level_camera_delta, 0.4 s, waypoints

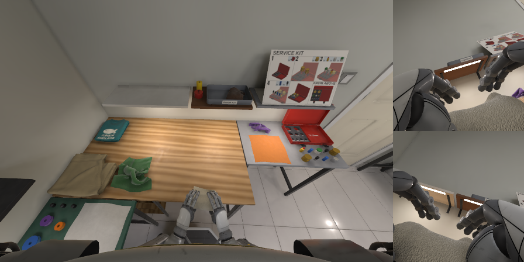R 74 832 196, -38 48 79, 2 -85 53, 99, tips 9 -6 134, 25 109 135, 7 108 136, -11 109 132. L 0 828 202, 45 48 76, -2 85 -53, 99, tips 9 7 133, 25 -109 136, 7 -109 136, -11 -109 131. Base. Head 0 48. Camera 836, 0 74 67, 100 0 0

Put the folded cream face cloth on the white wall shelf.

R501458500500500500501t500499499i500500500m500500500r500500500 L500460499500500500501t500500501i500500500m500500500r500499500 B500500500
